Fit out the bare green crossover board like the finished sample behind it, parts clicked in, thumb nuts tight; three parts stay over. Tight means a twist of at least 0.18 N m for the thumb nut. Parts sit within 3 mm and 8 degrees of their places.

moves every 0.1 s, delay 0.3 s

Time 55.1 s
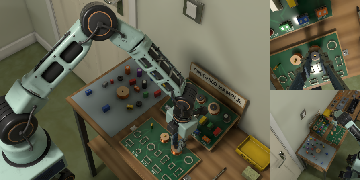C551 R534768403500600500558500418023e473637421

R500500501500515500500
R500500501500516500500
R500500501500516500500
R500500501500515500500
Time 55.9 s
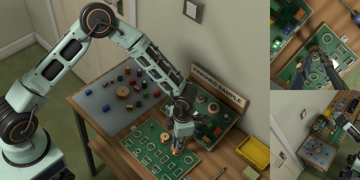C551 R534768403500600500514500401023e472640425

R500500501500506500500
R500500500500499500500
hold
hold
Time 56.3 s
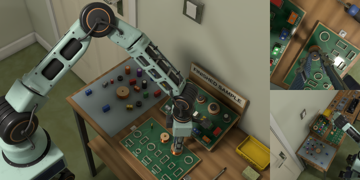C551 R534768403500600500498500400023e471641427

hold
hold
R500500500500502500500
R500500500500506500500
hold
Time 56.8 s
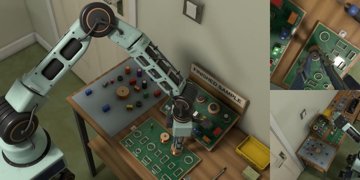C551 R534768403500600500499500400023e472641427

R500500500500503500500
hold
hold
R500500500500501500510
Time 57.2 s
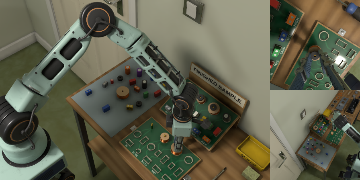C551 R534768403500600500494500400023e471642427

hold
hold
hold
R500499500
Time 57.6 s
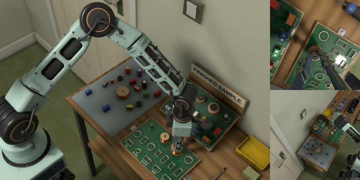C551 R534768403500600500493500400028e471642428

R500494500
R499488501500499500500
R494489507500494500500
R488492516500487500537
R478496530500475500500
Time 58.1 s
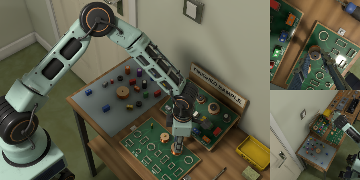C551 R535767403500600500493500400033e471641428

R468499542500464500500
R463500549500458500500
R462500551500457500500
R461500552500456501500
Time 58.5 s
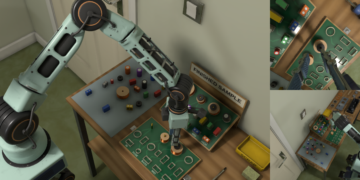C551 R529763411500600500514500401039e465636429

R462500551500457501500
R461500552500456500500
R460500552500455500500
R461500552500456501500
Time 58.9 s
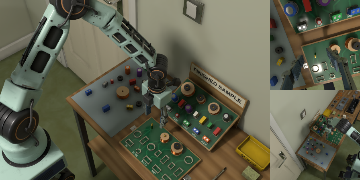C551 R513763433500600500571500430070e453629432

R462500552500457501500
R464502548501460500500
R468504543501464501500
R478508529500476501500
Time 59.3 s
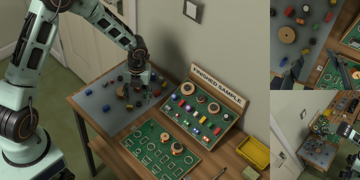C551 R496763456500600499600500492070e443626436

R488511516500487500500
R495508505501495500500
hold
hold
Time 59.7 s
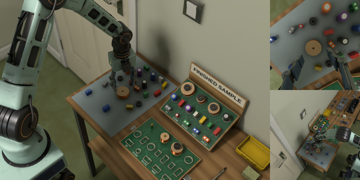C551 R483765474500600499591501542070e438628440

R501500500
R500501500
R500507500
R501513499
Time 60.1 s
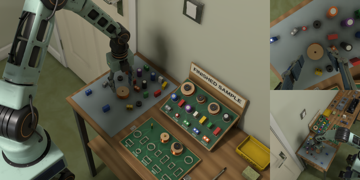C551 R482767475500600500589500546070e438629441

R501517499
R500518500
R500516500
R501511501500500500460
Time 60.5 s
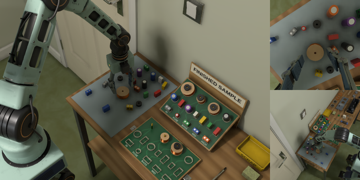C551 R482770475500600500589501546070e439630442

R500505500500500500460
R499501500500500500460
R499499500500500500460
R500500500500500500460
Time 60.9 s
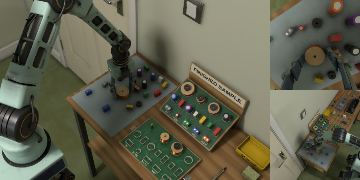C551 R482777475500600499589501546070e442635445

R500500500500500500490
R500498500500500500490
R500491500500500500490
R501481499500499500500
